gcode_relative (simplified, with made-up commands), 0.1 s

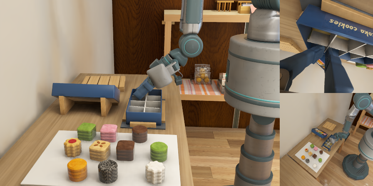R 423 376 48, 64 25 -72, -33 94 3, 7. Base. Camera 39 1263 416, 37 -86 -35, -92 -39 0

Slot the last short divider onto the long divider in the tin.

G91 G1 X-0.5 Y0.2 Z13.0 A0.0 B0.0 C0.0 S8.6
